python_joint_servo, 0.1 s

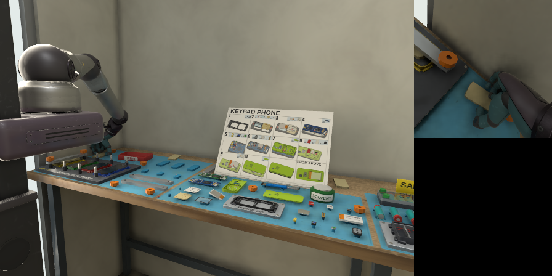R joints -35 84 -17 44 -112 -54 76, 584 413 800, 0 0 -100, -11 99 0, 30, tips 16 16 107, 16 78 108, 6 43 74, -10 40 66, -21 40 59. Torso joints 765. Base. Camera -368 -639 1130, 89 43 -17, 44 -90 2
arm.servo_j([-0.618, 1.470, -0.303, 0.772, -1.959, -0.935, 1.328])
arm.gripper.move(0.030)
arm.move_thumb(0.016, 0.016, 0.107)
arm.move_index(0.016, 0.078, 0.108)
arm.move_middle(0.006, 0.043, 0.074)
arm.move_ring(-0.010, 0.040, 0.066)
arm.move_little(-0.021, 0.040, 0.059)
torso.move(0.765)
base.move(0.000, 0.000, 0.000)

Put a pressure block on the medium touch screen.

arm.servo_j([-0.617, 1.474, -0.302, 0.769, -1.957, -0.933, 1.325])
arm.gripper.move(0.029)
arm.move_middle(0.006, 0.043, 0.075)
arm.move_little(-0.022, 0.040, 0.059)
